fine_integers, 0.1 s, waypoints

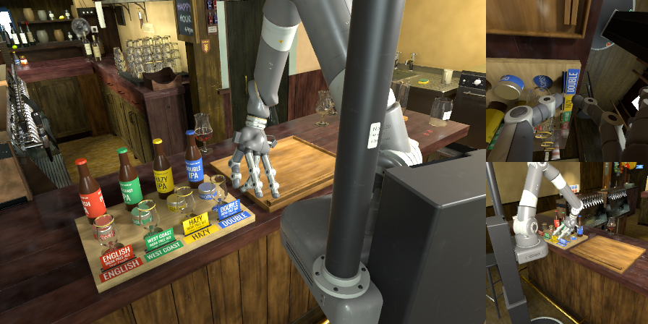R 421 184 124, -21 35 -91, -95 -31 10, 16, tips 0 -21 176, 30 124 157, 0 19 178, -30 124 158. Base. Camera -376 403 622, 85 -25 -46, -29 -95 -4
42095,18385,12440,-23506,17391,5789,1619,0,-2070,17599,3034,12404,15728,0,1880,17775,-3034,12359,15773,0,0,0

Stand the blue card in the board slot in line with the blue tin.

45450,11345,17006,-23520,17414,5857,7906,0,-5274,17617,3034,12391,15765,0,5054,17788,-3034,12423,15747,-1,0,5
